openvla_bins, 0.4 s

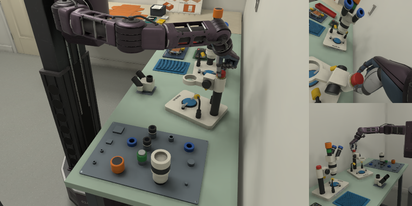R 250 -114 907, -4 81 58, 75 -36 56, 15, tips 8 20 105, 18 58 106, 6 38 58, -8 35 52, -19 34 47. Base. Camera 651, 0 -81 -59

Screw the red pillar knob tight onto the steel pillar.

128 128 128 128 128 128 56 129 117 130 125 139 130 128 128 128 128 128 128 128 128 128 128 128 128
